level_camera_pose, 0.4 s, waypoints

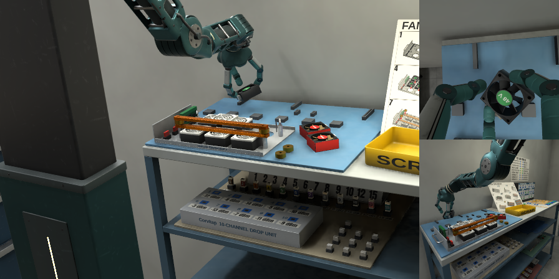R 45 474 1720, 13 91 39, 42 31 -85, 48, tips 0 -13 152, 37 21 154, -36 21 154. Base. Camera 1444, -4 35 94, 99 11 0
R511619680513591539542531415048t500500500i500500500m500500500 B500500500

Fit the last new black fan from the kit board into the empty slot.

R515618666519595525594490468033i494496499m507495499
